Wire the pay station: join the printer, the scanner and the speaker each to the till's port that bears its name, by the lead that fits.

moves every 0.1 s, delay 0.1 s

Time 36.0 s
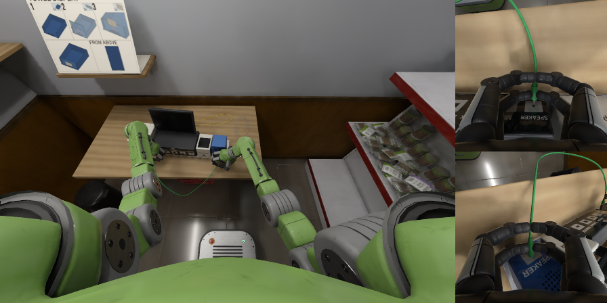C558 R490695352442581508419442511000t519493631i518506631m482509630r482489630e547625275 L402696360500600501401500511000t519512627i518501627m482496633r482516632e435624290

L503495513t500504502i500497502m500507496r500493497
L502496510t500504502
hold
Lt500497498i500504497m500512492r500488493
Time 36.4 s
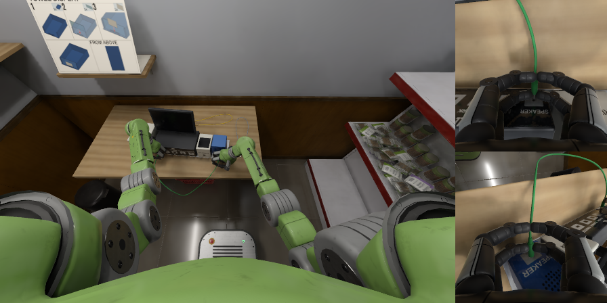C558 R490695352442581507419442511000t519493631i518506631m482509630r482489630e547625275 L403695363500600502401500510000t519516629i518499629m482496633r482516632e435623292

Lt500489494i500512490m500515487r500481488
Lt500483489i500518482m500520479r500475481
Lt500486491i500515485m500519481r500476483
Lt500492495i500511490m500514487r500483488
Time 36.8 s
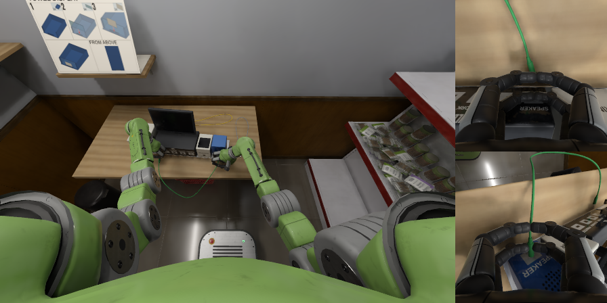C558 R490695351442581507419442511000t519493631i518506631m482509630r482489630e547625274 L403695363500600502401500510000t519511627i518501627m482501629r482511629e435623292

Lt500496498i500506495m500508492r500489493
Lt500501501i500500499m500502497r500495497
Lt500505503i500494503m500497501r500501501
Li500494502m500497501r500502501
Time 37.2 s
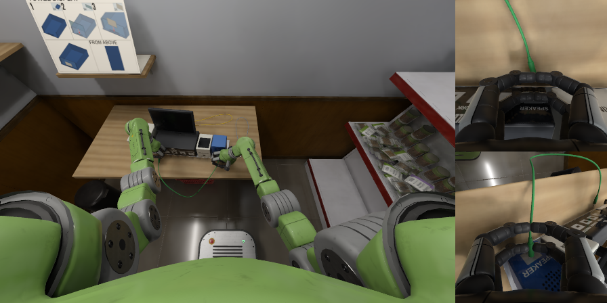C558 R490695351442581507419442511000t519493631i518506631m482509630r482489630e547625274 L403695363500600502401500511000t519512628i518499627m482499628r482510628e435623292

Lt499501501i500498501m500500499r500500499
Lt499492496i500510493m500510492r500489493
Lt500485490i500520484m500519484r500481485
Lt500485490i500520484m500519484r500480485
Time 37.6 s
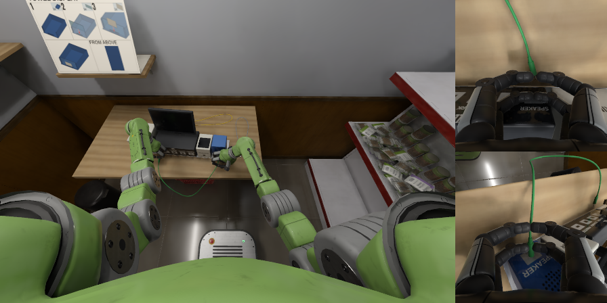C558 R490695351442581507419442511000t519493631i518506631m482509630r482489630e547625274 L403695363500600502401500511000t518512628i518499626m482498627r482510627e435623292

Lt500490494i500515489m500515488r500484489
Lt500495498i500509494m500509493r500490494
Lt500499500i500504498m500504497r500496498
Lt500504502i500498501m500498501r500502501
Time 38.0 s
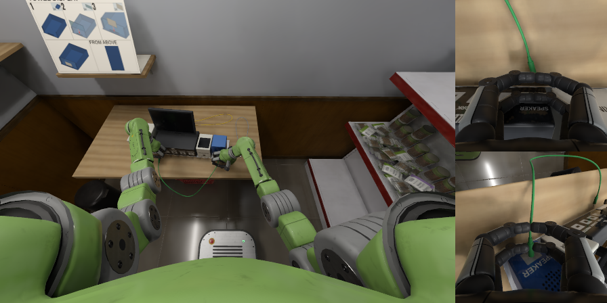C558 R490695351442581507419442511000t519493631i518506631m482509630r482489630e547625274 L403695363500600502401500511000t518510627i518499627m482499627r482510627e435623292

Lt500505502i500496502m500496502r500504502
L501499494500499500500t500505502i500493503m500493503r500505502
L500498487500498500500t500506502i500487503m500487503r500508502
L500498481499494500500t500507501i500483502m500483502r500510502
